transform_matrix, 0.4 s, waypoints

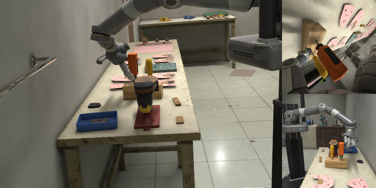R 651 398 158, 47 -54 -69, 79 -8 60, 110, tips 0 -68 176, 30 124 157, 0 65 178, -30 122 159. Base. Camera -993 926 518, 91 -32 -28, -35 -93 -8
matrix: 0.380 0.795 0.474 0.651 0.836 -0.075 -0.544 0.398 -0.397 0.602 -0.693 0.158; gripper: 0.110; thumb: 0.000 -0.068 0.176; index: 0.030 0.124 0.157; middle: 0.000 0.065 0.178; ring: -0.030 0.122 0.159
base: 0.000 0.000 0.000

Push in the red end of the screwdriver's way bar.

matrix: 0.248 0.915 0.318 0.652 0.928 -0.131 -0.348 0.396 -0.277 0.381 -0.882 0.216; index: 0.030 0.124 0.158; ring: -0.030 0.125 0.156
